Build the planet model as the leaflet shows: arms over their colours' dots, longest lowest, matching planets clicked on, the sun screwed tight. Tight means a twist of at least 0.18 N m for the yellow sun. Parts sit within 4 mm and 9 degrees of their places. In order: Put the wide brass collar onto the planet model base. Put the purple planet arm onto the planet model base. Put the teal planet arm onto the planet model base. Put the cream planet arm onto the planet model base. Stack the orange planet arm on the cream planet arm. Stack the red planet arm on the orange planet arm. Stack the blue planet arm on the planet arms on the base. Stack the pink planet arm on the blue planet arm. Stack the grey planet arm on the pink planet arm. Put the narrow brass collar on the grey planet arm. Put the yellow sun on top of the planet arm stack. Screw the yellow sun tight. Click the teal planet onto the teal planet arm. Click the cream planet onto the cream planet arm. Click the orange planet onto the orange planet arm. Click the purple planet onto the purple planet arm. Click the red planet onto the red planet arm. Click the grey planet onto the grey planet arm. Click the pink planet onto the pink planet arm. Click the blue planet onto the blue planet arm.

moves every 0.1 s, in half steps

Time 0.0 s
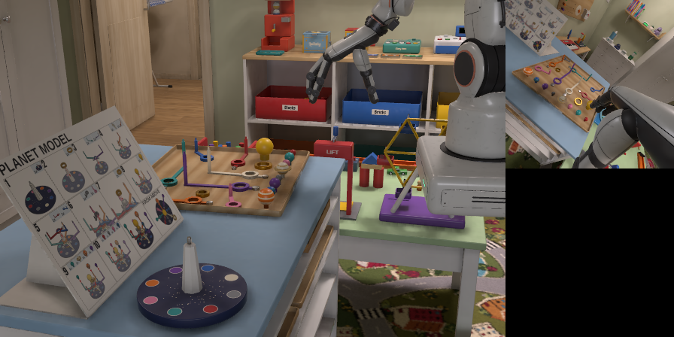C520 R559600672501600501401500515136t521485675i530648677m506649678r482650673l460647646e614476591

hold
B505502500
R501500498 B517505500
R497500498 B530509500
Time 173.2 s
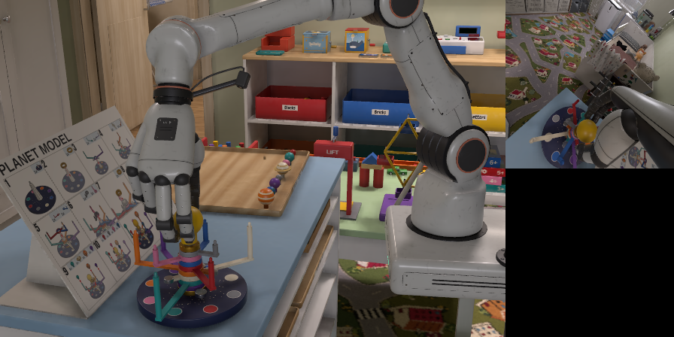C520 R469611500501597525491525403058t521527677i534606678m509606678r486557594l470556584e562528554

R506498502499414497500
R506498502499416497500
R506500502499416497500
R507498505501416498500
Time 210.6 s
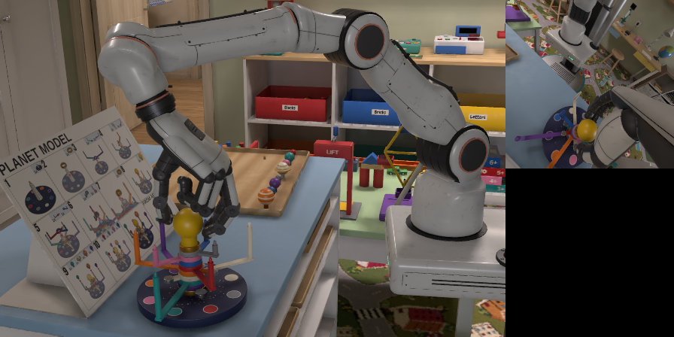C520 R470612501476597502597524494058t521527676i534606678m509607678r485559590l469556581e545543542

R504498505500436500500l501500502
R501498506500422500500r500499502l501500502
R502498504500416500500r500499502l501500502
R501498506502416501500
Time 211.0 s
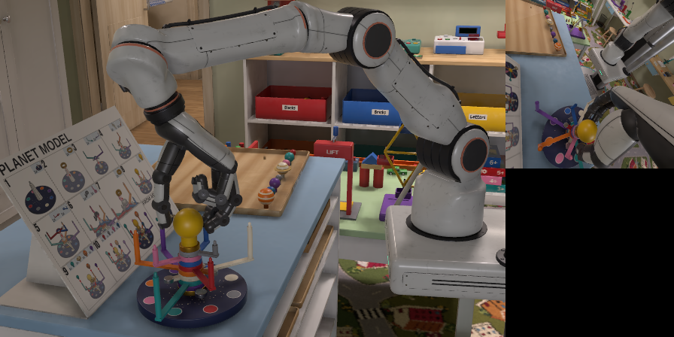C520 R470612501479597487583525549057t521527676i534606678m509606678r486558593l470556584e547542539

R502498504503428499500r500499501l500499501
R501500503503446499500
R502498501502468501500
hold
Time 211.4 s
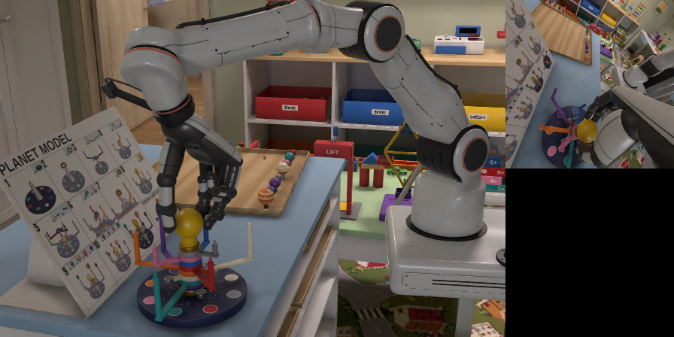C520 R470612501485597481561524575057t521527676i534606678m509606678r486557594l469555585e551540538

Rl501500500
hold
Ri500498499
Rt500504500i500494499m500496500
Ri500495500
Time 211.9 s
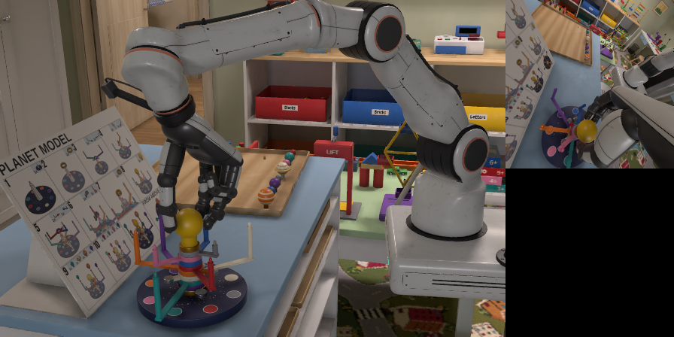C520 R470612501485597481562524575052t522529676i534602677m509603678r486557594l470555585e551540538

Rt500504500m500496500
Rt500503500i500501500m500496500
Rt500503500m500496500
Rt500504500m500501500
Rt500505499i500497500m500498499r500500499l500500499
Rt501513497i499492499m500494498r500501496l500501497
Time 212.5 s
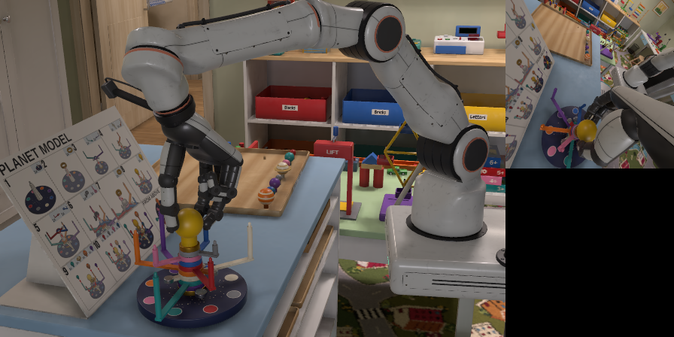C520 R470612501485597481562524575047t522533676i534601678m509601678r486557593l470555584e551540538

Rt501520495i499489498m500489497r500500496l501501496
Rt501520495r500500496l501501496
R503498502500508500500t501521495i499489498m500489497r500500496l501501496
R503498502500518500500r500501496
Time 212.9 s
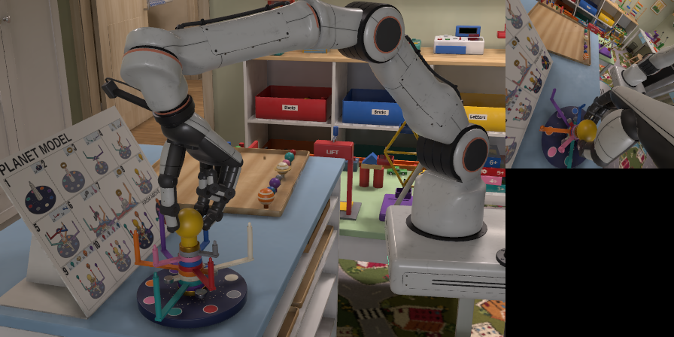C520 R470612501484597482565524572044t521534676i534599678m509600677r486557587l470557579e551540538

R503498502500528500500r500501496l500501497
R504500501500534500500t504521495r500501496l500501497
R504500498498530499500
R503500499498524499500t507521495i498491498r500501496l500501497
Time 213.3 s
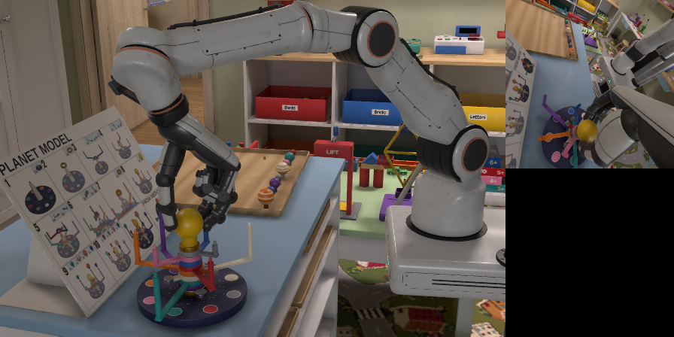C520 R470612501480597486579524556044t518534676i534598678m509600677r486558583l469558575e548542538

R503500499500516500500
hold
Rt507521495r499502498l500501499
hold
hold
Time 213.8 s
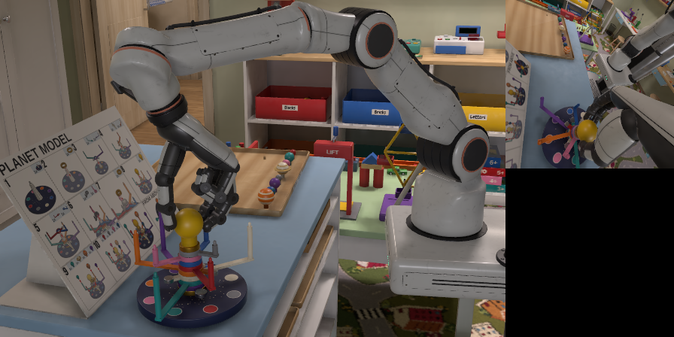C520 R470612501480597488581524553044t519534676i534599678m509600677r485560580l469560573e548542538

R503500499498510499500
R503500499498522499500t508521495r500501500
R503500499500526500500
R503500499500524500500
